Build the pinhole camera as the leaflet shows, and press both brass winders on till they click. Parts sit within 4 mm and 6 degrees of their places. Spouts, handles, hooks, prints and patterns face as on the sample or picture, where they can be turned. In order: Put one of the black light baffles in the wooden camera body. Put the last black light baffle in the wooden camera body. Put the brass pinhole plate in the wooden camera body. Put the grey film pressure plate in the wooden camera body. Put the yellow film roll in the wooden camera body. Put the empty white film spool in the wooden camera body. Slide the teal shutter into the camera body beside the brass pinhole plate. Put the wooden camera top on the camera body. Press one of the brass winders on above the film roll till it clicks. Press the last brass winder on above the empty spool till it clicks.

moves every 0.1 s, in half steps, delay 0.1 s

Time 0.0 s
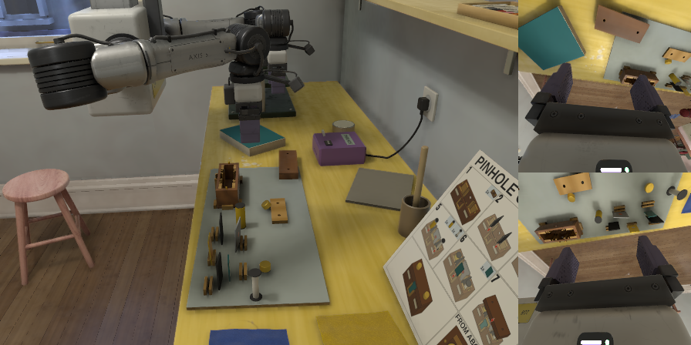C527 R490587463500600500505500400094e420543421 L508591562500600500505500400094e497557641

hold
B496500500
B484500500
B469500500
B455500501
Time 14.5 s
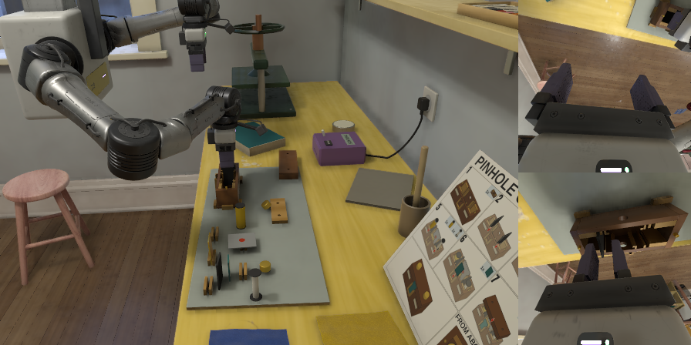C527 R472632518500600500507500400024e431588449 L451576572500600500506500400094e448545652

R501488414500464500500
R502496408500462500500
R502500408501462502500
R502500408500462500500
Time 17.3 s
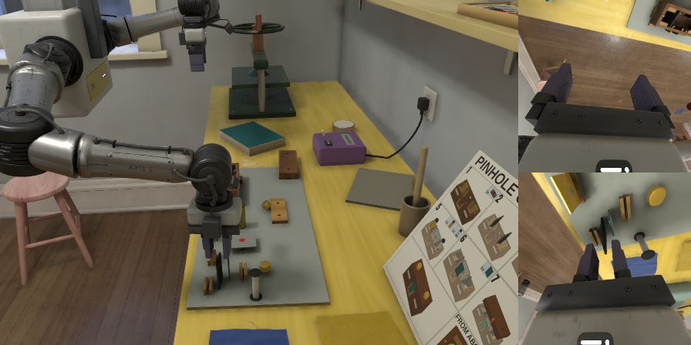C527 R474632419500600500600500492024e394570421 L451576571500600500506500400094e448544652

R497532500502500499500
R500530500
R500518500
hold
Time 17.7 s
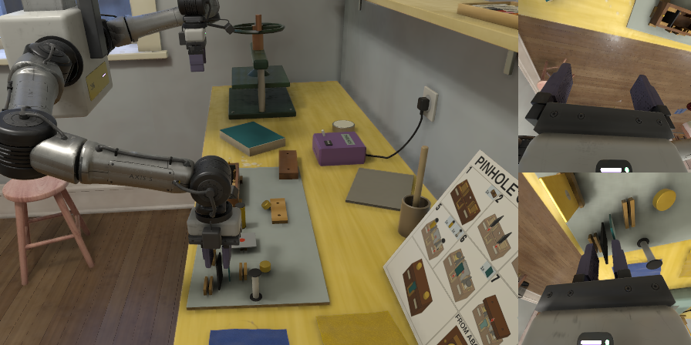C527 R473638419500600500600500492024e394572421 L451576571500600500506500400094e448544652

hold
R500500500500500500476
R500500500
hold
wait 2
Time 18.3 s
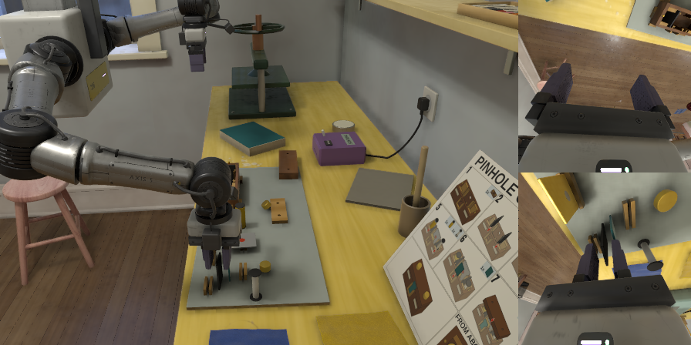C527 R473638419500600500600500492021e394572422 L451576571500600500506500400094e448544652

hold
hold
hold
R500496500
R500484500
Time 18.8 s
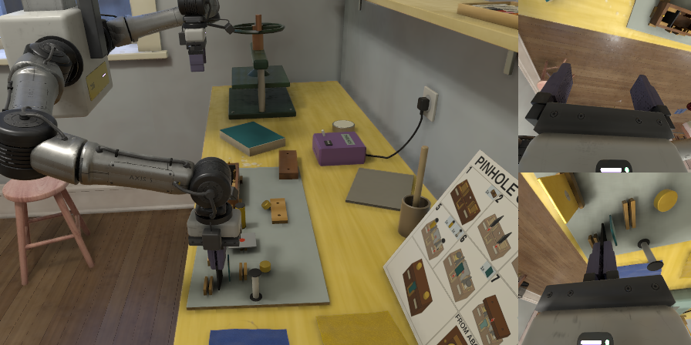C527 R473638419500600500600500492003e394572422 L451576571500600500506500400094e448544652

R501466502
R500438510500504500500
R502416523500512500500
R500424546500524500500
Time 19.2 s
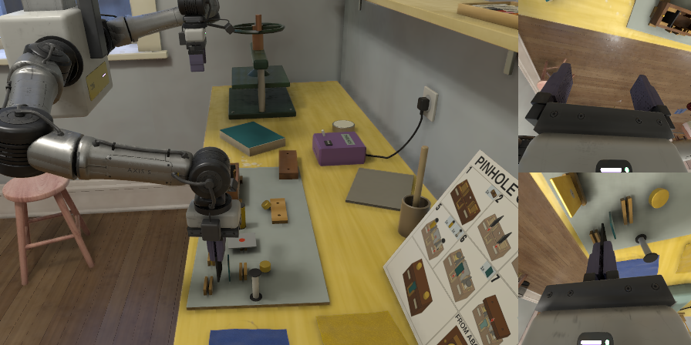C527 R473631419500600500600500491003e393570421 L451576571500600500506500400094e448544652

R499446564500534500500
R498470577501538502500
R499486579501538502500e511494502
R500498578500538500500
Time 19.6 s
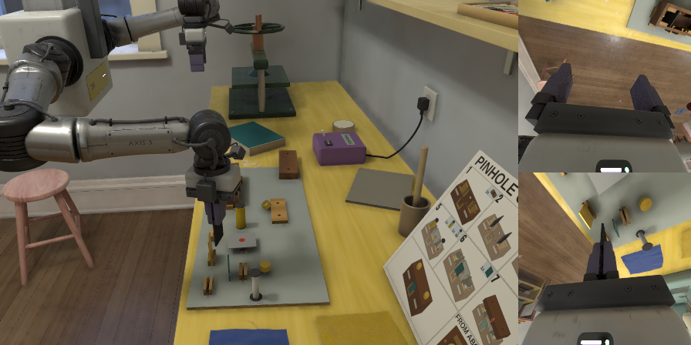C527 R473619431500600500595500470003e392568420 L451576571500600500506500400094e448544652

R501498575500540500500
R499502576501540502500
R498502577500540500500
R498500577500540500500
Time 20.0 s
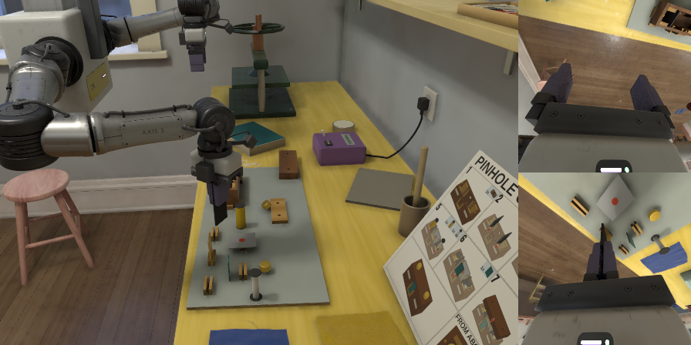C527 R473618447500600500583500445003e396568422 L451576571500600500505500400094e448545652

R499500576500540500500
R500500578500540500500
R500500578500540500500
R499500576502540499500
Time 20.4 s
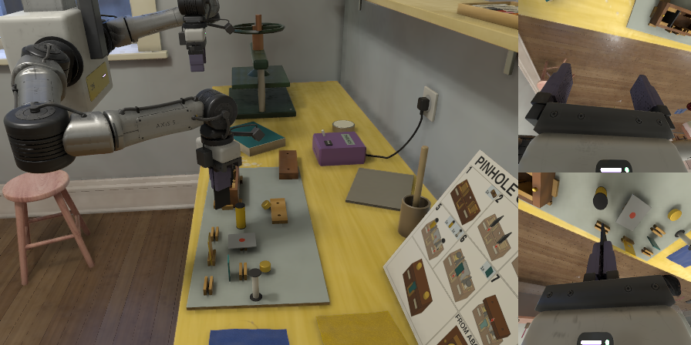C527 R473619464500600499564499423003e401571424 L451576571500600500506500400094e448545652

R499500576503540500500
R499500576501540502500
R499500576500540500500
R500502578500540500500e543510526
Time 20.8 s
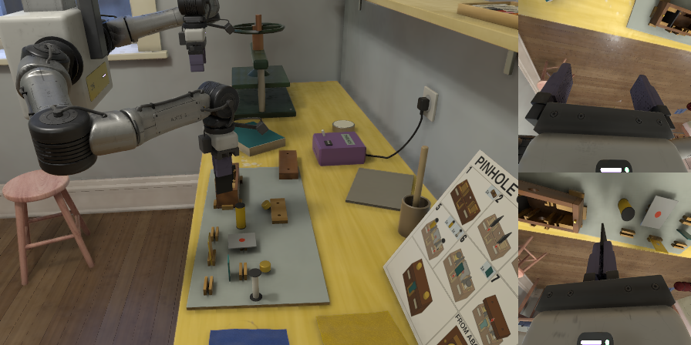C527 R473619480500600500539500408003e409574428 L451576571500600500506500400094e448545652

R499504576500538500500
R499510572500536500500
R499518564500534500500
R499524544500524500500 L500500500
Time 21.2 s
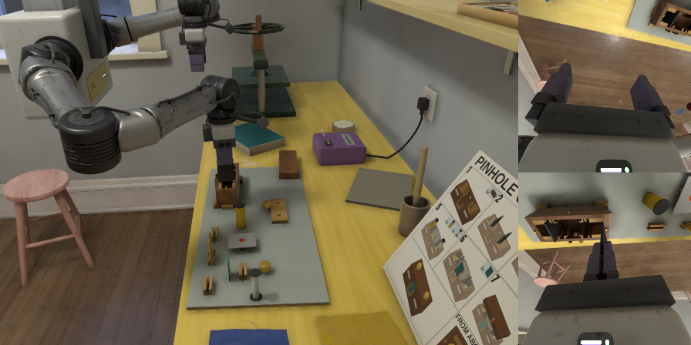C527 R473620495500600500513500401003e418577434 L451576571500600500506500400094e448544652

R500524522500512500500
R499516506
hold
hold
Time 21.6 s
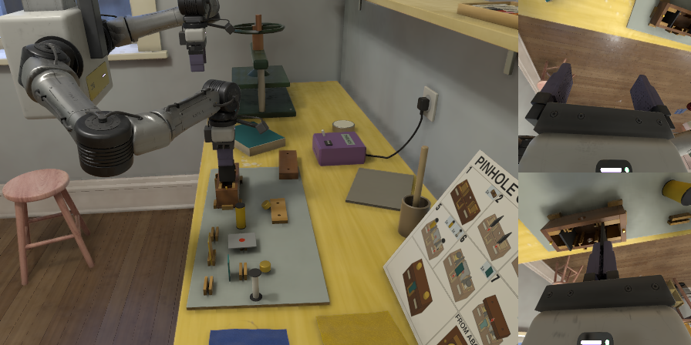C527 R473624502500600500501500400003e422580438 L451576571500600500506500400094e448544652

hold
hold
R499504498
R499508498
R500510500
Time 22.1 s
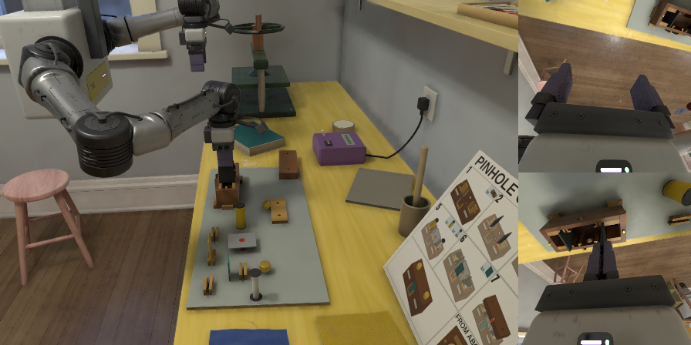C527 R472625501500600500501500400003e422580438 L451576571500600500506500400094e448544652

R500508500
R500504500
hold
hold
R500512500
